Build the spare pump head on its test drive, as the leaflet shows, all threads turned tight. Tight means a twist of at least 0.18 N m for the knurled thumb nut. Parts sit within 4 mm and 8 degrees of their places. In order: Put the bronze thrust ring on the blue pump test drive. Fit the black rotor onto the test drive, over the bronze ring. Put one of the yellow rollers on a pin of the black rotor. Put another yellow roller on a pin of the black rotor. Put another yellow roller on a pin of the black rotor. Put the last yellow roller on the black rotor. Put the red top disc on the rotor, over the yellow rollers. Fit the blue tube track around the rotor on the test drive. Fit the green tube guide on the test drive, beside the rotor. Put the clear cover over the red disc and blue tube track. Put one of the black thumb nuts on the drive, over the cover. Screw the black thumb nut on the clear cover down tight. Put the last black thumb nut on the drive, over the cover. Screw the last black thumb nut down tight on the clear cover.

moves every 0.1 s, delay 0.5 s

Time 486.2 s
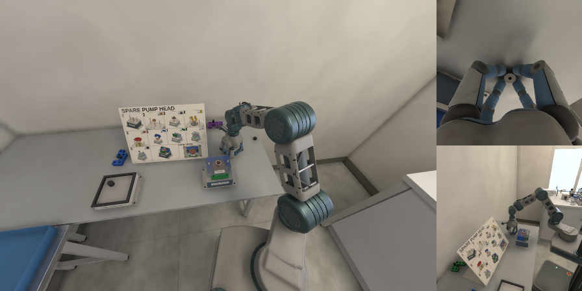C549 R519666380500600500600500495025t500479658i522500658m500523658r477500657e547564324 E512549

Rt500512494i482500491m500482491r515500492
Rt500508497i488500495m500488495r509500496
Rm500488495r509500496
hold
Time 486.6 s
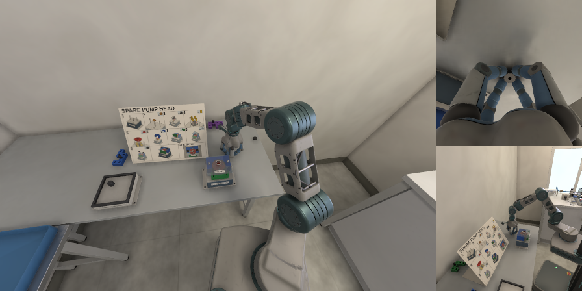C549 R519666380500600500600500495023t500481658i521500658m500523658r479500658e547564324 E512549

hold
R500494500
R500487500
R499475499500495500500
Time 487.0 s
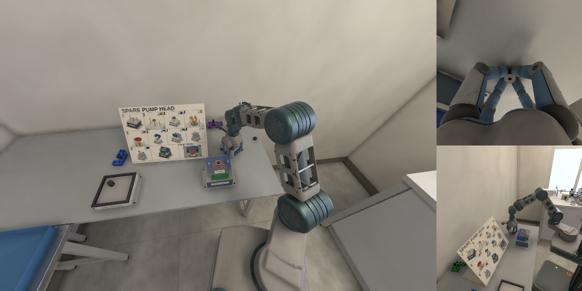C549 R519666380500600500600500495021t500482658i520500658m500522658r480500657e547564324 E512549

R497466497500487500500
R494466493500471500500t500508496i487500494m500487494r510500495
R491471489500457499500t500509495i486500493m500485493r511500494
R490473488500450499500t500510495i484500492m501484492r513500493e504496488
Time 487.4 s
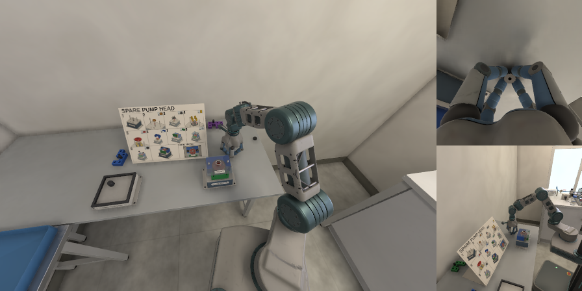C549 R519663380500600500600500495021t500482658i520500658m500522658r480500657e547563323 E512549

R490473488500448500500m501483492
R491475488499447500500m501483492
R489478488499447500500m501483492
R488481488500447500500m501483492
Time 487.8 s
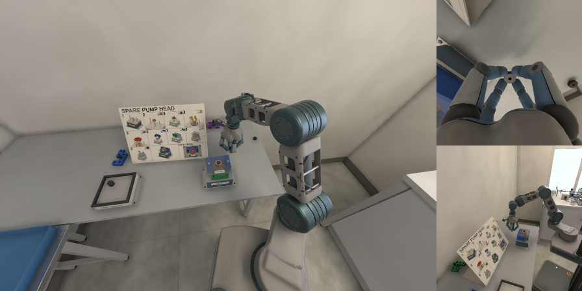C549 R516648376500600500590500543020t500482657i520500657m500522658r481500657e549559317 E512549

R490483488500448500500
R490485488500448500500
R489487488500447500500
R490488487500447500500
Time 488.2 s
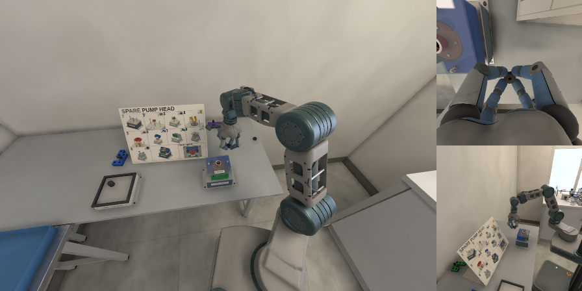C549 R512639371500600500542500591020t500482657i520500657m500521657r481500656e550557312 E512549

R490489487500447499500
R490490488500447499500
R489490488500448500500
R490490488500448500500
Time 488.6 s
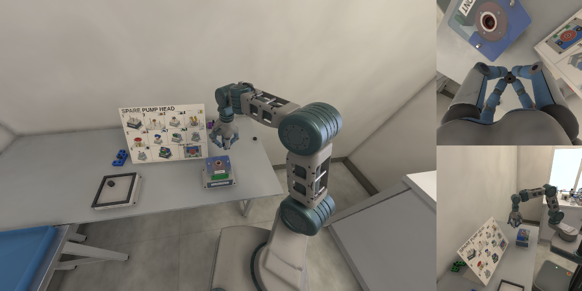C549 R507632366499600501456499590020t500482657i520500657m500521657r481500656e550555309 E512549

R490490488500448500500
R489491488500448500500e499502497
R490492488500447499500e499504497
R490494488500447499500e498501496
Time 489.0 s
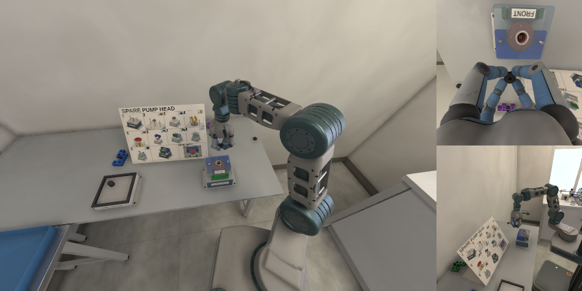C549 R503628361499600500409499542020t500482657i520500657m500521657r481500656e550554306 E512549

R490496487500448500500i484501492m501483492r513501494
R489499488500448500500
R490501488500447500500i484501492m501483492r513501494
R490503488500448500500i484501492m501483492r513501494
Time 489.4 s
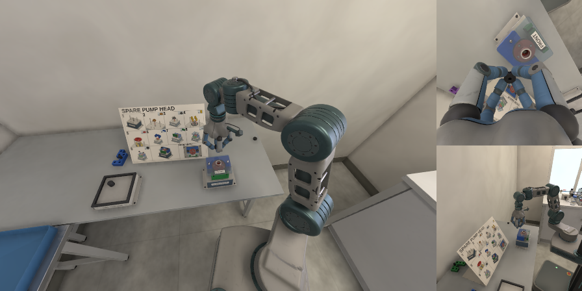C549 R498623356500600500406500465020t500482657i520500657m500521657r481500656e550555304 E512549

R490505488500449500500i484501492m501483492r513501494
R491506489500453500500i484501492m501483492r513501494
R492506490500459500500i484501492m501483492r513501494
R494509493500469500500i484501492m502483492r513501494
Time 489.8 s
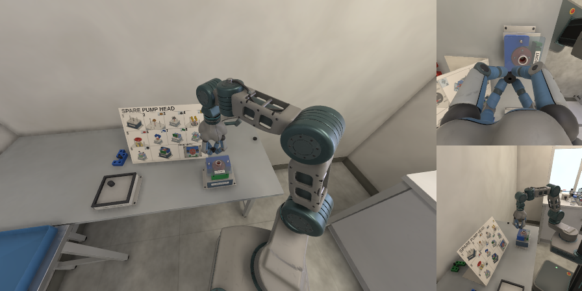C549 R494623350500600500458500409020t500482657i520500657m500521657r481500657e548554303 E512549

R496513495500479500500i484501492m502483492r513501494
R498513497500489500500i484501492m502483492r513501494
R500510499i484501492m502483492r513501494
R501505500t500508497i486501493m502485493r511501495
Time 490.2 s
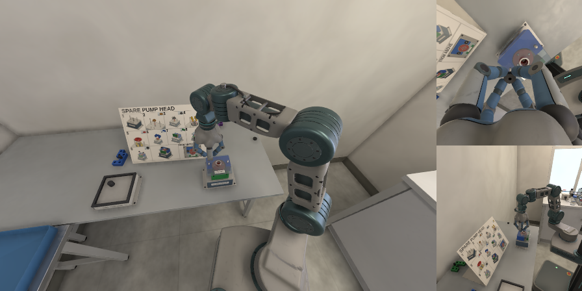C549 R490625346500600500527500404020t500482657i520500657m500521657r481500657e547554302 E512549

Rt500506497i488501494m501487494r508501496
R500500500i488501494m501487494r508501496
Ri488501494m501487494r508501496
Ri488501494m501487494r509501496
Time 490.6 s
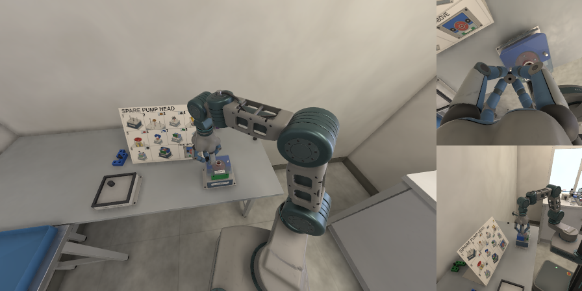C549 R489630344500600500546500411020t500482657i520500657m500521657r481500657e546554302 E512549

Ri488501494m501487494r509501496
Ri488501494m501487494r509501496
Ri488501494m501487494r509501496
Ri488501494m501487494r509501496
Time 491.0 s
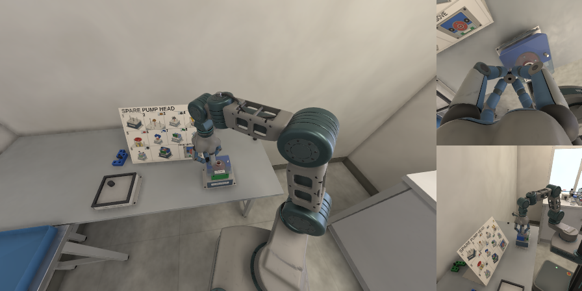C549 R489631344500600500545500411020t500482657i520500657m500521657r480500657e546554302 E512549

Ri488501495m501487494r509501496
Ri488501495m501487494r509501496
R501502501i488501495m501487494r509501496
R502504501i488501494m501487494r509502496
R502505501500500501500i488502494m501487494r509502496
R501504500i488502494m501487494r509502496
R501503500i488502494m501487494r509502496
R500503500i488502494m501487494r509502496
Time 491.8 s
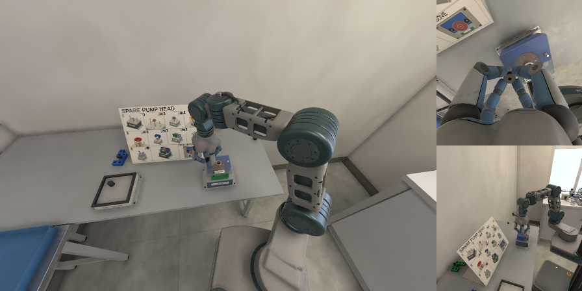C549 R489631344500600500545500411021t500482657i520500658m500521657r480500657e546554302 E512549

Ri488502494m501487494r509502496
R500502499t500506498i488502495m501487494r509502496
Ri488502495m501487494r509502496
R500501500i488502494m501487494r509502496
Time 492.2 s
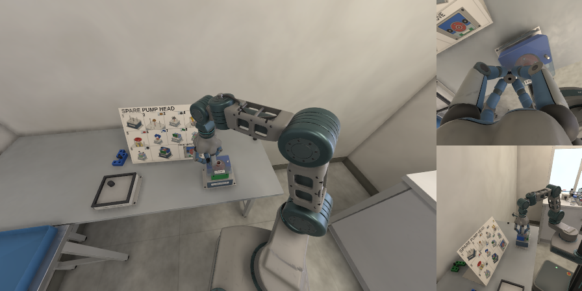C549 R489633345499600500545500411020t500482657i520500657m500521657r480500657e547555302 E512549

R500501500i488502494m501487494r509502496
R500502500i488502494m501487494r509502496
R500502500i488502494m501487494r509502496
R500502500t500507497i488502494m501487494r509502496
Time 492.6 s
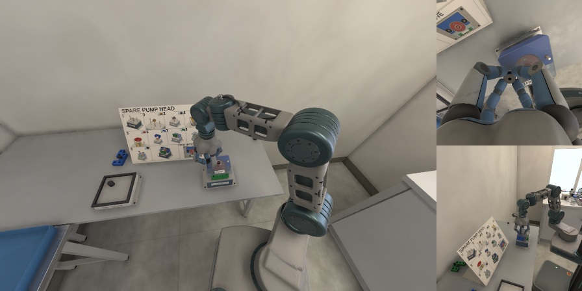C549 R489634344499600500545500411021t500482658i520500658m500521657r480500657e547555302 E512549

R500502500i488502494m501487494r509502496
R500502500i488502494m501487494r509502496
Ri488502494m501487494r509502496
R500501501i488502494m501487494r509502496
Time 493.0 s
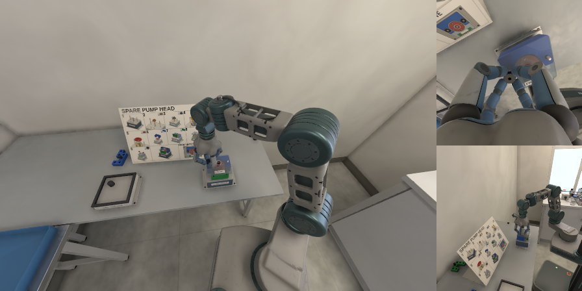C549 R489635344499600500545500411021t500482658i520500657m500521657r480500657e547555302 E512549

Ri488502495m501487494r509502496
Ri488502495m501486494r510502496
Rt500508497i486502494m501484493r512502495
Rt500509496i485502493m502483492r513502494
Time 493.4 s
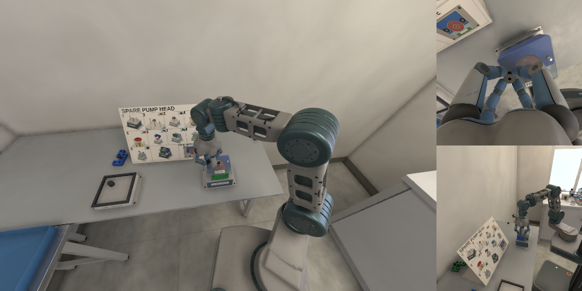C549 R489636345499600500545500411020t500482658i519500657m500521657r480500657e546555302 E512549

R500501500500504500500i484502492m502482491r514502493
R501501500500524500500t500509495i484502492m502483492r514502493
R501501500500545499500i484502492m502483492r514502494
R501501500500555499500i484502492m502483492r514502494e499502500
R501501499500558500500i484502492m502483492r513502494
R501501499500558500500i484502492m502483492r513502493
R501501499499558500500i484502492m502483492r514502493
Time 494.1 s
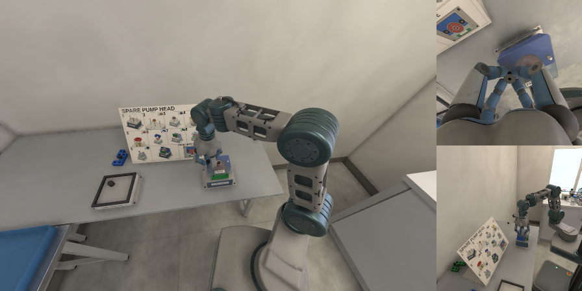C549 R489636344499600500532500405020t500482657i519500657m500521657r480500657e546555302 E512549

R500501499499558500500i484502492m502483492r514502493
R500501498500557500500i484502492m502483492r513502493
R499501498500557500500i484502492m502483492r513502493
R499501498500558500500i484502492m502484492r513502493
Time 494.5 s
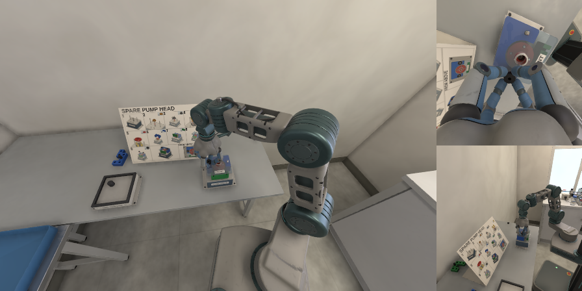C549 R490636344500600500451500413020t500482657i519500657m500521657r480500657e546555302 E512549

R499501499499558500500i484502492m501484492r514502494e499504502
R499501499499557500500t500509496i484502492m501484492r514502494
R498501499500557500500i484502492m501484492r514502494
R498501499500558500500i484502492m501484492r514502493
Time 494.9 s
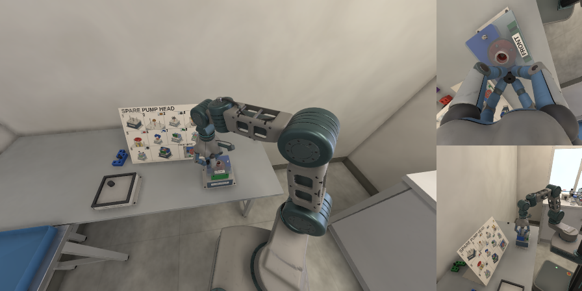C549 R490636344500600500402500481020t500482657i519500657m500521657r480500657e546554302 E512549

R498501500500558500500i484502492m501484492r514502493
R498501500500557500500i484502492m501484492r514502493
R498501500500557501500i484502492m501484492r514502493
R498501501500558501500i484502492m501484492r514502493
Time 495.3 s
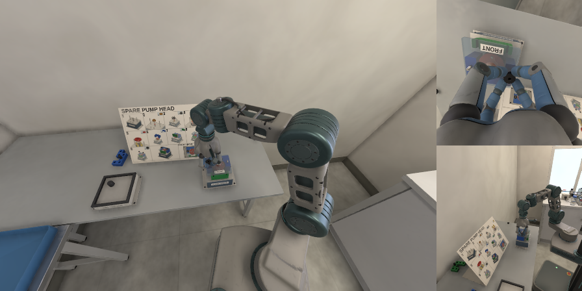C549 R489636344500600500429500570020t500482657i519500657m500521657r480500657e546555302 E512549

R498501501500558500500i484502492m501484492r514502493
R498501501500557500500i484502492m501484492r514502493
R498501501500557501500i484502492m501484492r514502493
R499501502500558501500i484502492m501483492r514502493e501503501
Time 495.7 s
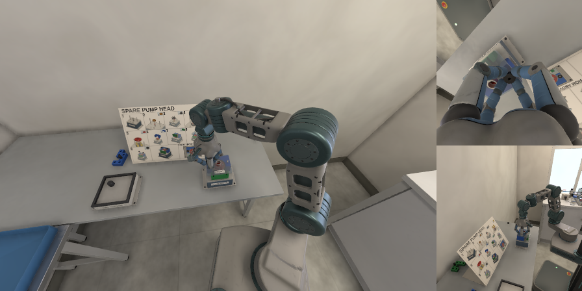C549 R489636344500600500506500600020t500482657i519500657m500521657r480500657e546554302 E512549

R499501502500558500500i484502492m501483492r514502493
R499501502500558500500i485502492m501483492r514502493
R500501502500558500500i484502492m501483492r514502493
R500501502501554500500i484502492m501483492r514502493
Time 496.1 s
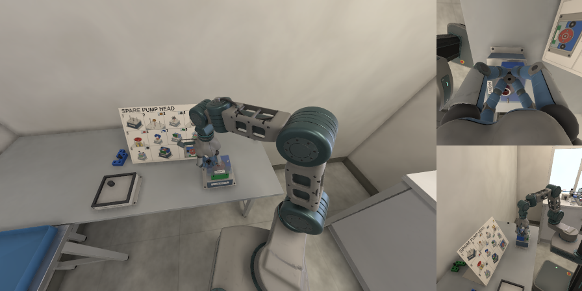C549 R489636344500600500573500569020t500482657i519500657m500521657r480500657e545554302 E512549

R500501501501534500500i484502492m501483492r514502493
R500501501i485502492m501483492r514502493
Ri484502492m501483492r514502493
Ri484502492m501483492r514502493
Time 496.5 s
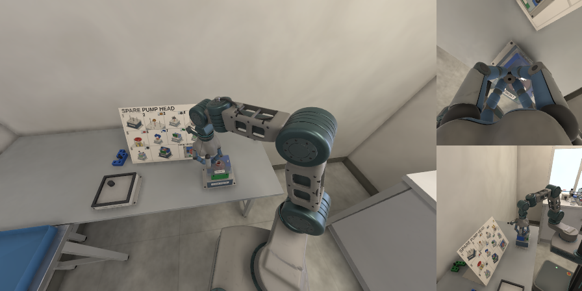C549 R489636344500600500599500489020t500482657i519500657m500521657r480500657e545554302 E512549

R500500500500500500500i484502492m501483492r514502493
Ri484502492m501483492r514502493
Ri484502492m501483492r514502493
Ri484502492m501483492r514502493
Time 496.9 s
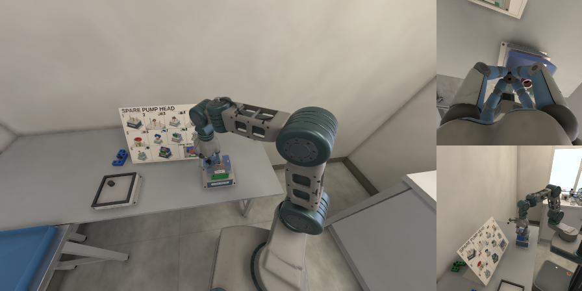C549 R489636344500600501592500460020t500482657i519500657m500521657r481500657e545554302 E512549

Rt500508497i487502493m501486493r512502494
Rt500503499i494501498m500494498r505501498
Rt500499500i501500500m500501500r499500500
Rt500497500i503500500m500503500r497500500
Rt500495500i504500500m500505500r495500500
Ri504500500
Rt500496500i503500500m500502500
Rr499500500
R500500500500498500500m500499500
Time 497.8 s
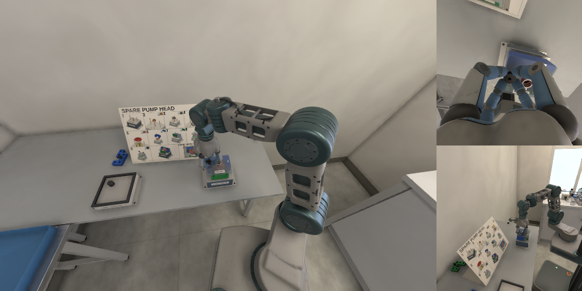C549 R489636344500600501592500460022t500481658i521500658m500522658r479500657e546554302 E512549

R500499501500481500500t500499500i501500500
R500498501499459500500
R500497500499448500500
R500498500500445500500m500501500
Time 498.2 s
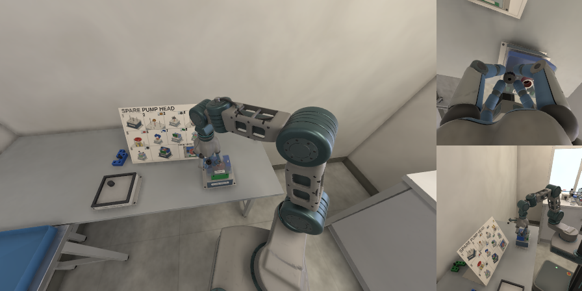C549 R489636344500600501592500460031t500476658i525500658m500526658r475500657e545554302 E512549

R500498500500444500500
R500499500500444500500
R500500500500444500500
R500500500500444500500
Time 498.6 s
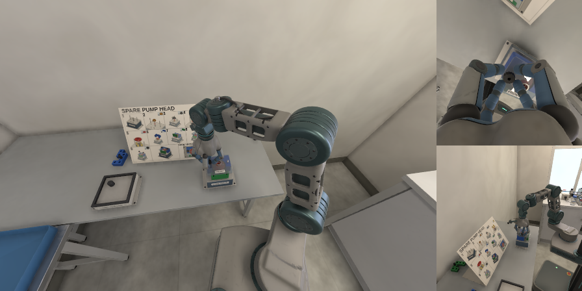C549 R489635344500600500600500509031t500475658i525500658m500525658r475500657e545554302 E512549

R500499500500444499500
R500500500500445499500
R500500499499445500500
R501500500499444500500
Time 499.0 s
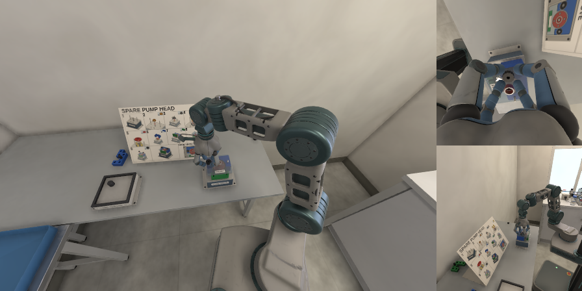C549 R489635344500600500560500580032t500475658i526500658m500525657r475500657e546554302 E512549

R501499500500444500500
R500499500500445500500
R500500500500445499500
R500500500500444499500e500504500
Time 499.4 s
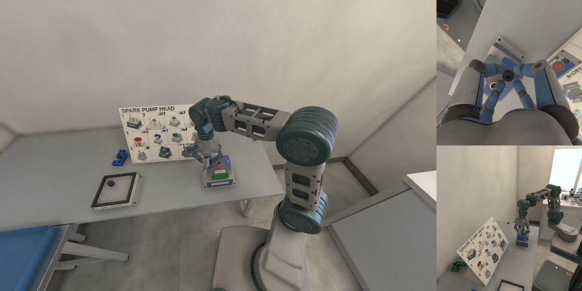C549 R489635344501600500482500598032t500475658i526500658m500525657r475500657e545554302 E512549

R500500500500444500500
R501500500500444500500
R500500500500444500500
R499500500500445500500
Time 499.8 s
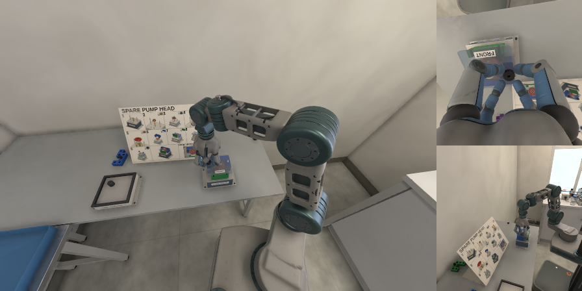C549 R489634344501600500415500553032t500475658i526500658m500525657r475500657e545554302 E512549

R500499500500445500500
R500499500500444500500
R500500500500444500500
R500500500500445500500
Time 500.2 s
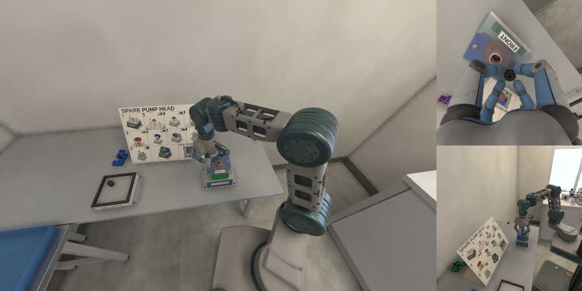C549 R489634344500600500404500472032t500475658i526500658m500526657r475500657e546554302 E512549

R500500500500445500500
R500501500501444500500
R500503499501444500500
R500503499500446500500
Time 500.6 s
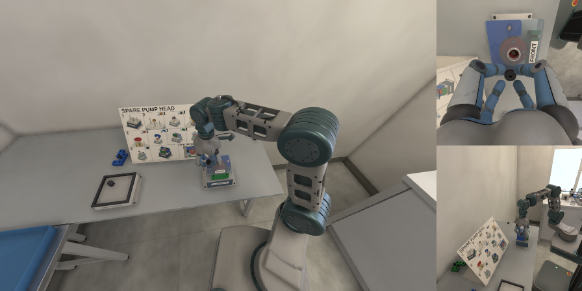C549 R489634344500600500455500410032t500475658i526500658m500525657r475500657e546554302 E512549

R500502500500463500500
R500501501500485500500
R501500500500497500500
hold
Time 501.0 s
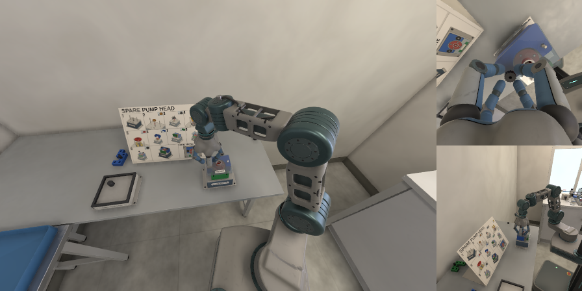C549 R489635344500600500536500407032t500475658i526500658m500525657r475500657e546554302 E512549

Rt500504500i496500500m500496500r503500501
Rt500505500i494500500m500495500r504500501
Rt500505500m500495500r504500500
Rt500505500i494500500m500495500r506500500
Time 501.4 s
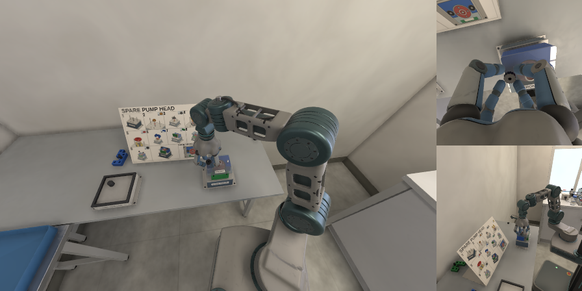C549 R489635344500600500565500424032t500475658i526500658m500525657r475500657e546554302 E512549

Rt500505500i494500500m500500499r501500500
Rt500502500i497500499m500496499r503500499
Rt500508496i487500493m500486493r514500493
Rt500514492i478500487m500476488r524500487
R500500500500502500500t500512493i481500489m500479489r521500489
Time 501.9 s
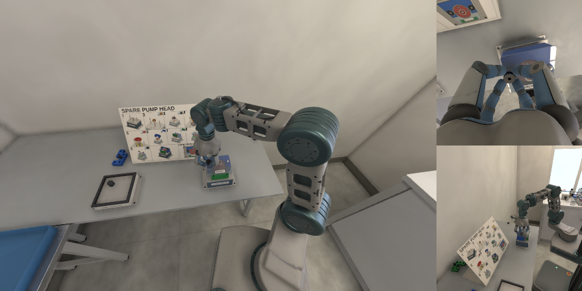C549 R489635344500600500565500424023t500480658i520500658m500522658r478500658e546554302 E512549

R500500500500519500500
R500499500500540500500
R500499500500552500500i481500489m500479489r521500489e501503500
R500500500500556500500t500513493i478500487m500477487r523500487
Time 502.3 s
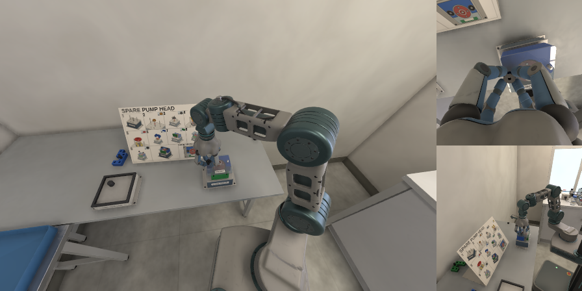C549 R489635344500600500565500424019t500482657i518500657m500521657r480500658e546554302 E512549

R501499499500556500500t500515492i475500485m500474485r525500485
R500499500500556500500t500516491m500473484r527500484
R500499499500556500500
R500499499500556500500r526500485
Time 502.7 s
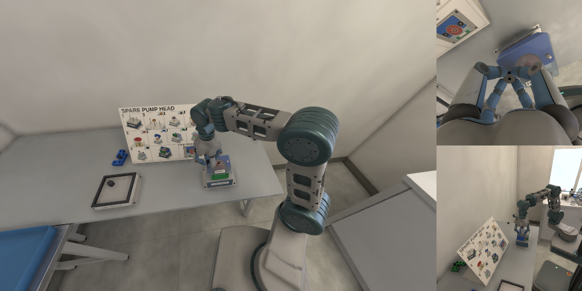C549 R490635344500600500521500402019t500482657i518500657m500520657r480500657e546555302 E512549

R500499499500556500500
R500499499500556500500
R500499499500556500500
R499499499500556500500
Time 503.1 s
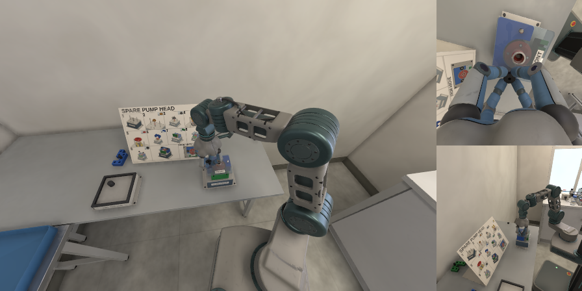C549 R490636344500600500441500419018t500483657i518500657m500520657r480500657e546555302 E512549

R499499499500556500500
R499499499499555500500
R499499500499555500500
R499499500500556500500e501503500
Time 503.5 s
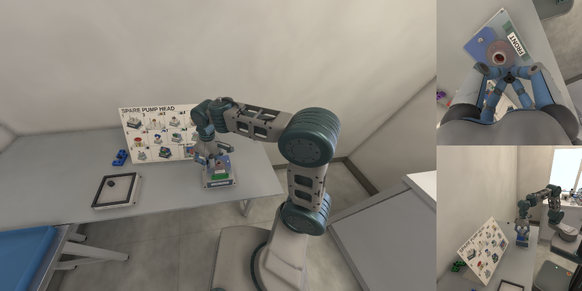C549 R490636344500600500400500500018t500483656i518500657m500520657r480500657e546554302 E512549

R499499500500556500500
R499499500500556501500
R499500500500556500500m500474485r526501485
R499499500500556500500
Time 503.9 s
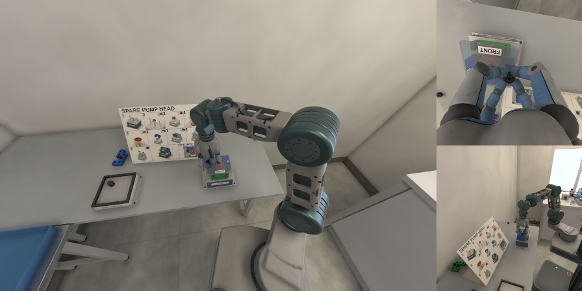C549 R489636343500600500425501566018t500482657i518500657m500520657r480500657e546554302 E512549

R499499500500556500500r526501485
R499500501500556500500t500515492i475501485r526501485
R499500501500556500500
R499499501500556500500
